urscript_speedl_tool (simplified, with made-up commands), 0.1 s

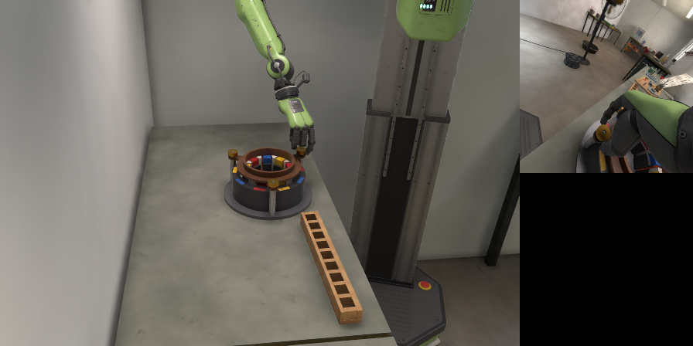R 124 610 1188, 2 100 0, 42 0 -91, 15, tips 6 26 124, 24 68 125, 6 45 69, -10 42 62. Base. Camera 725, 1 50 86, 100 -2 0

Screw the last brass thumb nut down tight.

speedl(in_tool([0.000, 0.000, 0.000, 0.00, 0.00, 0.00]), a=5)
rq_move(245)
set_thumb([0.027, 0.026, 0.000])
set_index([-0.017, -0.025, 0.000])
set_middle([0.000, 0.000, 0.000])
set_ring([0.000, 0.000, 0.000])
set_base([0.000, 0.000, 0.00])
